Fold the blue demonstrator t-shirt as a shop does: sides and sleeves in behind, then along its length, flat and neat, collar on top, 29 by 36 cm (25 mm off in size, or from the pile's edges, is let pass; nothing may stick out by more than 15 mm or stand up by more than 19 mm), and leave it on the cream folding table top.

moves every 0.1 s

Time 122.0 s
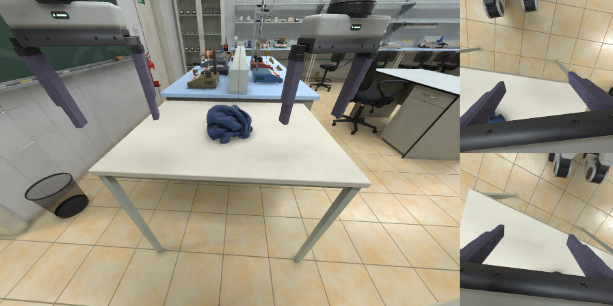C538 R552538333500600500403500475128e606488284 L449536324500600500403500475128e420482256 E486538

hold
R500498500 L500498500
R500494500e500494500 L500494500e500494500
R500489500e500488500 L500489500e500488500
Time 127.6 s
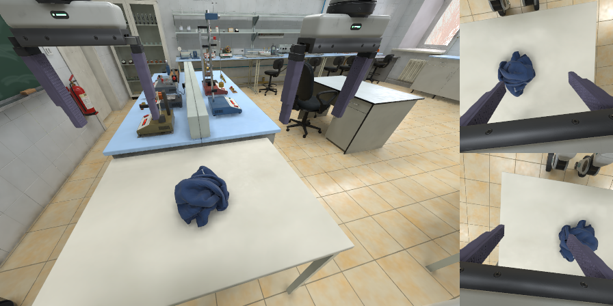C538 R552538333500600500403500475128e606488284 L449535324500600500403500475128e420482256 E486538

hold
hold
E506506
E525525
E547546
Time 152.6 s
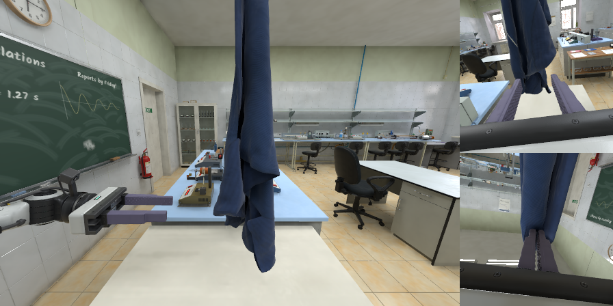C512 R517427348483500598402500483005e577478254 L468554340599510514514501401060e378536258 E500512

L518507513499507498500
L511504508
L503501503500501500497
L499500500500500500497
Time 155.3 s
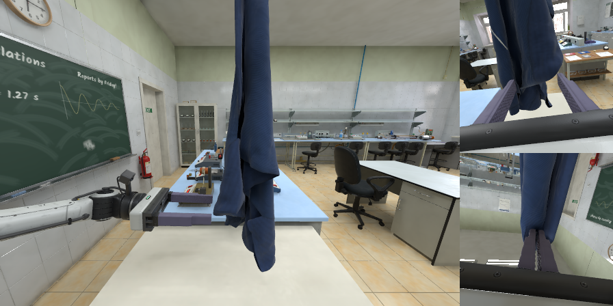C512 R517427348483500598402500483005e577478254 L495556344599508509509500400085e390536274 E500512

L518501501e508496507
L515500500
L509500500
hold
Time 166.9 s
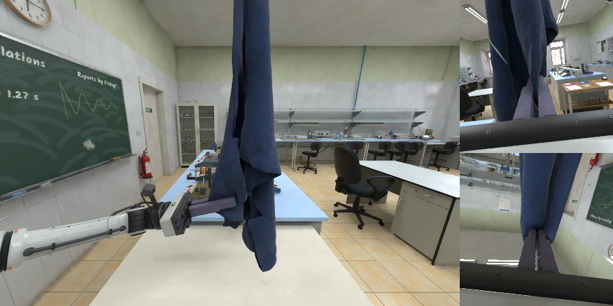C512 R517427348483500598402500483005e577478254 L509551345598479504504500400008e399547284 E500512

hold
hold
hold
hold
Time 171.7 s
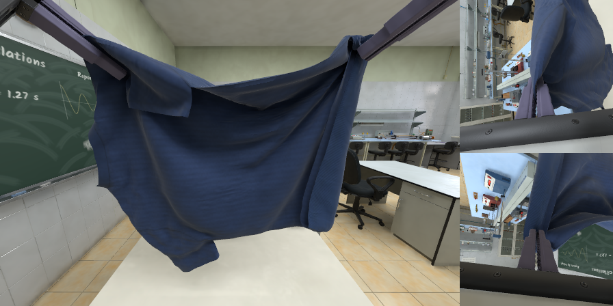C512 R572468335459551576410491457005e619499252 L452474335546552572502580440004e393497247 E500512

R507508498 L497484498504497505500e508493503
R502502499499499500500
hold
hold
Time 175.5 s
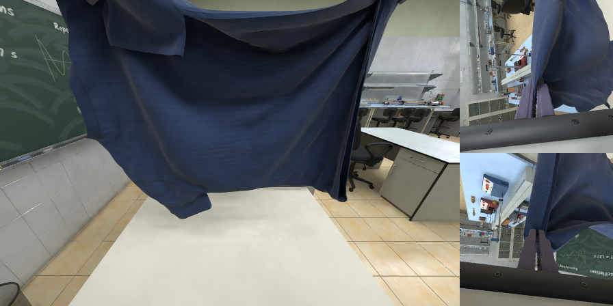C524 R573465335457552574411490456005e620495252 L451465335542552574500582443004e395490249 E500524

R505500500500502501500
R509500500499504501500
R511499500498505502500
R510499500498505502500
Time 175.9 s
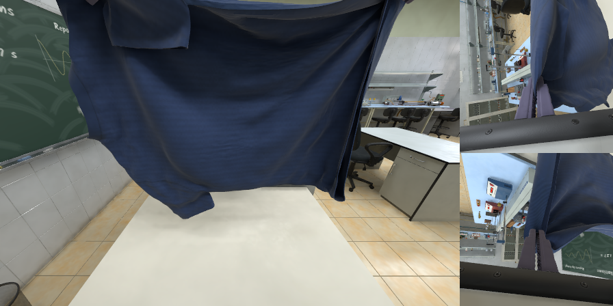C524 R577465335461553575409487461005e620495252 L451465335542552574500582443004e395490249 E500524

R510500500498505502500
R511500500498506501500
R511500500499506501500
R510500500499505502500
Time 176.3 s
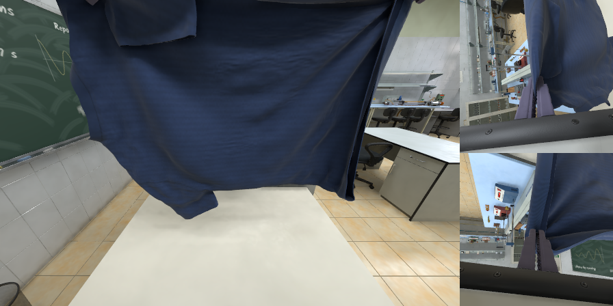C524 R581465336466554577406485469005e620494251 L451465335542552574500582443004e395490249 E500524

R510500500498505502500
R510500500498505502500
R506500500
hold
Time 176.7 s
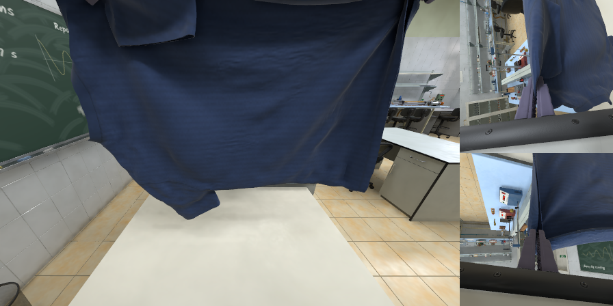C524 R585465336469555578405482474005e620494250 L451465335542552574500582443004e395490249 E500524

hold
hold
hold
hold
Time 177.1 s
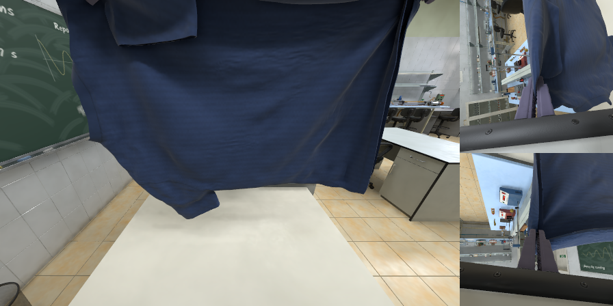C524 R585465336469555578405482474005e620494250 L451465335542552574500582443004e395490249 E500524

hold
hold
hold
hold
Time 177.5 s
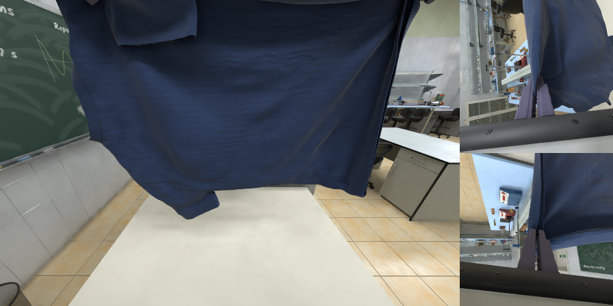C524 R585465336468555578405482474005e620494250 L451465335542552574500582443004e395490249 E500524

hold
hold
hold
hold
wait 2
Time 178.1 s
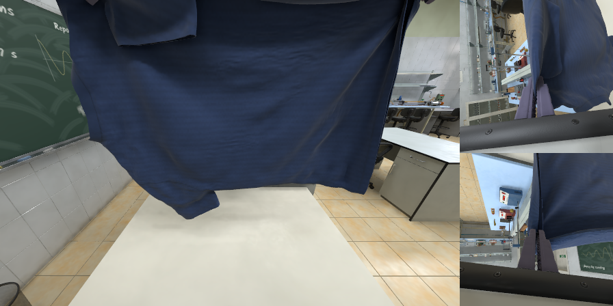C524 R585465336468555578405482474005e620494250 L451465335542552574500582443004e395490249 E500524

hold
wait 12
R501504487e508504490 L500504488499500500500
R502509475499499501500e515510484 L500509475497500500500e489509495
R502511468498498502500e517514487 L500511468497500500500e487512497
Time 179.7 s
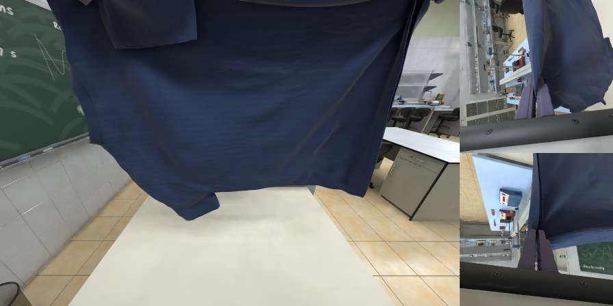C524 R585467330468555577405482474005e624496246 L451467330542553574501581441004e393492247 E500524

R502512470497497502500e515516493 L500512470497500501500e488512498
R502513473e513515494 L500513473497501500500
R502513473498498501500e512514491 L500513473496501500500
R501512471498498502500 L500513471496500500500
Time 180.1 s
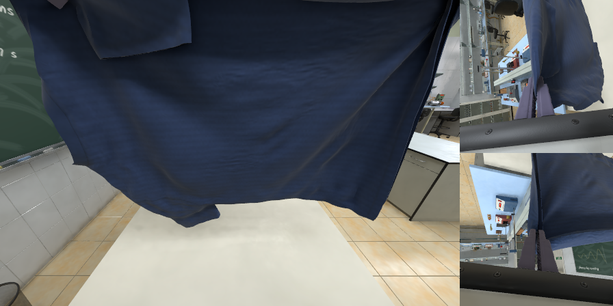C524 R586473318464556575407479471005e630503243 L451473317542556571500578438004e388497245 E500524

R502512471498498502500 L501513471497500500500e492509497
R502513472498498501500 L501513472497500500500e492510499
R501514474497498501500 L500513474497500500500e493507495
R501514473497498501500e508515496 L499513474497501501500e493506492
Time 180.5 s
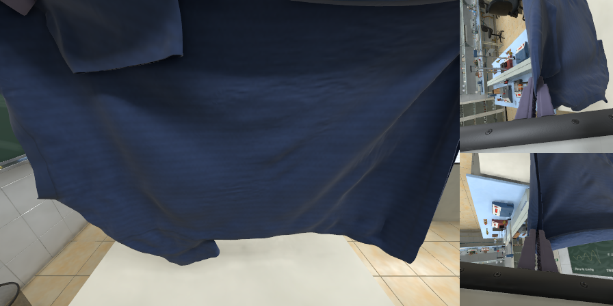C524 R587479306461557572408476469005e635509238 L451479305542559569501576435004e384501242 E500524

R502513473498498502500 L500514473496501501500e493506491
R502513474498498502500 L500514474496500500500
R501514474498498502500 L500514475496500500500
R500516476498498502500 L500516475496500500500
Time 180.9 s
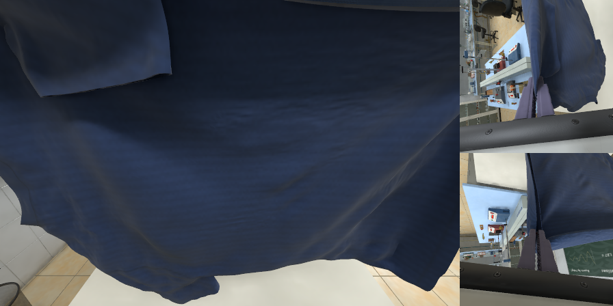C524 R587484295458558570409473468005e638517235 L451484295542562566500573431004e381504239 E500524

R500517477497498502500 L500517476495500500500e496508500
R501518477497497502500 L499518477493501500500
R501519477497497502500 L500519478493501500500
R500519477497498502500 L500519477494500500500
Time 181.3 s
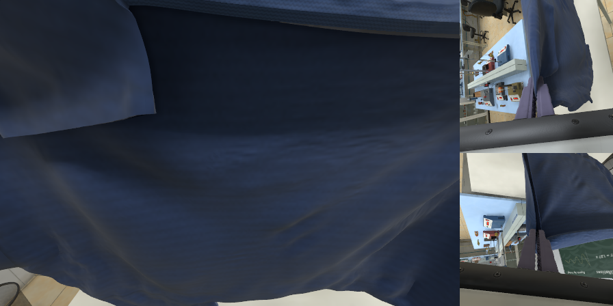C524 R587493284453559566411469465005e641524231 L452493283542568560500566425004e379507238 E500524

R500519476497498502500 L499519476494500501500
R500519477497497502500 L499519477493500500500
R500520479497497502500 L500520479493500500500
R500521480497498502500 L500521480493500500500
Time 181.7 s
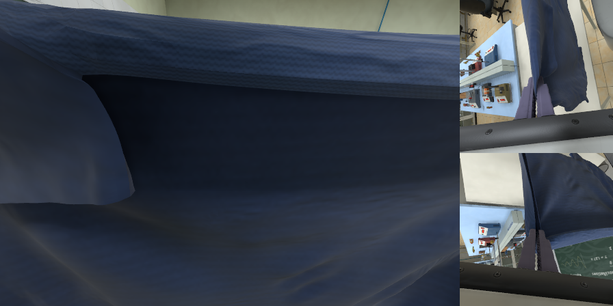C524 R587501274450560562414465464005e643533227 L451502273542573554501559419004e376511235 E500524

R500520481498498502500 L500520481493501500500
R500520484498497502500 L500520484494501500500
R500521487497498502500 L500521487493500500500
R500523493496499501500 L500523492491500500500
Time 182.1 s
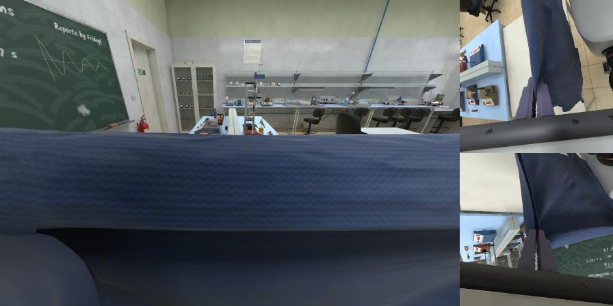C524 R587511267446560559416461462005e644542222 L452511266542578546501551414004e374515234 E500524

R500525498495499501500 L499525497490500500500
R500526500494500500500 L499527500490500500500
R500527500494500500500e498517486 L500527500490500500500
R500527500494500500500 L500527500490500500500
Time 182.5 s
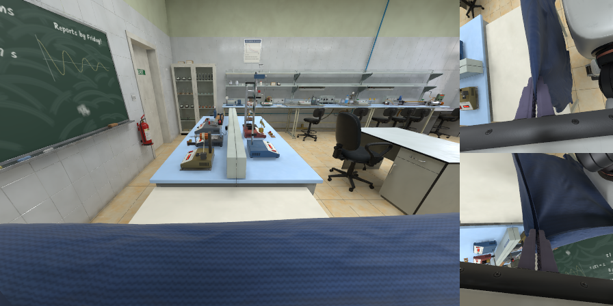C524 R587522266445565553416458465005e644550218 L452523265542584534501537407004e372521234 E500524

R501528500494500500500 L500527501490500500500
R501528501495500500500 L500527501490500500500
R501527502495500500500 L499527501490500500500
R500526501494500500500 L499527501490500500500
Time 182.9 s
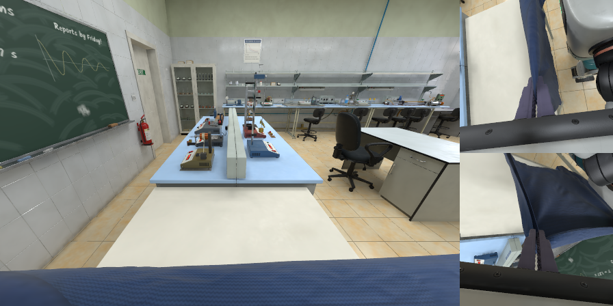C524 R587535267445569548416455468005e642558212 L452535266542588521501523403004e371526233 E500524

R500524501495500500500 L500524501491500500500
R500515500497501500500 L500514501494500501500
hold
R501500500 L500500500500500500500
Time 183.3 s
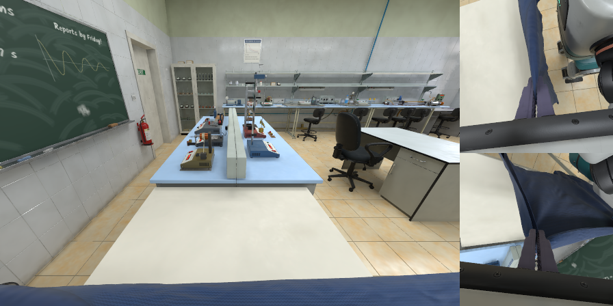C524 R587542267445571544416454471005e640561208 L452542266542590513500514401004e370529234 E500524

hold
R500501501 L499501501
R500510506499500499500 L499509507501500500500
R501519513498501498500e498507497 L500519514
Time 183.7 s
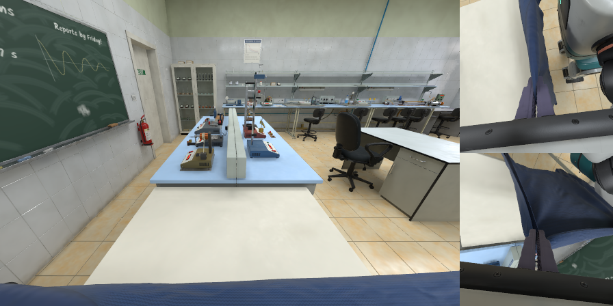C524 R587544268446572544416454471005e640562208 L451543268542590513500515401004e370530233 E500524

R501522517498502498500e498509497 L500523518501500500500
R501522519499502497500 L500523519502500500500
R500523520499501497500 L500522520
R500523521498502498500 L500522522502500500500
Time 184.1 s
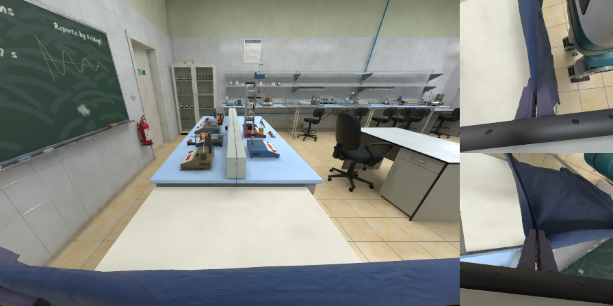C524 R587554276449575543414457474005e640563207 L452554276542590515500516401004e369533232 E500524

R501522523498502498500 L500522523502500500500
R501522524499502497500 L500522524502500500500
R500522524499502497500 L499522525502500500500
R500522525499502498500 L499522525502499500500
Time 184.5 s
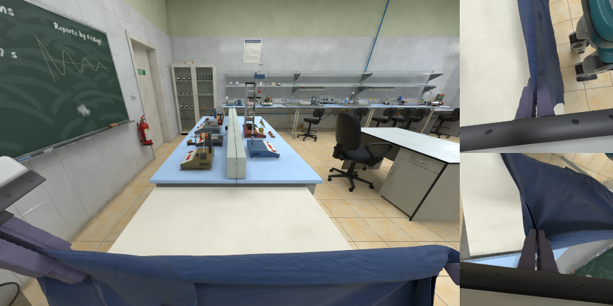C524 R587564286453578541412459477005e640561207 L451564286542589517500519402004e369535234 E500524

R500522526499502498500 L500521525502499500500
R501521527499502497500e504491511 L500521526502500500500
R501520527499502497500 L500521527502500500500
R500520527499502498500 L500521526502500500500
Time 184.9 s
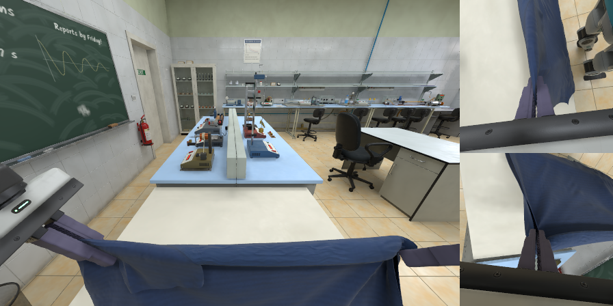C524 R587574298457581540410462480005e642556211 L451574298542589519500521402004e370536237 E500524

R500521526499502498500 L500520526502500500500
R500520525499502497500 L500520525502500499500
R501519525498502497500 L500519525502499499500
R501519525499502498500 L500519525502499500500e503498511
